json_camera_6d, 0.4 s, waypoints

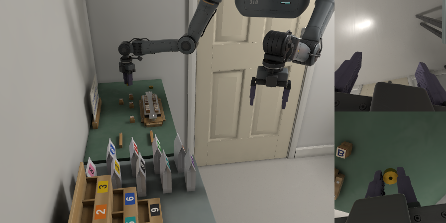R -230 -172 1780, 2 87 48, -70 -33 63, 25. L 346 -31 1034, 2 87 48, -95 -13 27, 94. Base. Camera 773, -2 -87 -48
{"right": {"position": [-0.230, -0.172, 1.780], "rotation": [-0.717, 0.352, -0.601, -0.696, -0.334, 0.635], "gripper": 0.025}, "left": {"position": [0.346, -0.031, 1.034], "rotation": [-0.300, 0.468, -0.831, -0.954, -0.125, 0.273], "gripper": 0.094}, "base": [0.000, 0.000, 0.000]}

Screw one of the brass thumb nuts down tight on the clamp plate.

{"right": {"position": [-0.187, -0.173, 1.741], "rotation": [0.113, 0.476, -0.872, -0.993, 0.075, -0.088], "gripper": 0.015}, "left": {"position": [0.346, -0.031, 1.034], "rotation": [-0.300, 0.468, -0.831, -0.954, -0.125, 0.273], "gripper": 0.094}, "base": [0.000, 0.000, 0.000]}
